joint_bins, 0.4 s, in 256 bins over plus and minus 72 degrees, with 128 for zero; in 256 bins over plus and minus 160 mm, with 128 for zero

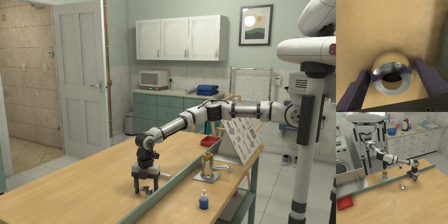R joints -28 89 -106 66 -84 75 -39, 558 549 834, -1 0 -100, -75 -67 0, 71. Torso joints 681. Base. Camera -361 1059 1407, 81 -55 -21, -56 -83 0

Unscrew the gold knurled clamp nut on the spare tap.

129 130 129 130 129 129 129 173 128 128 128 128
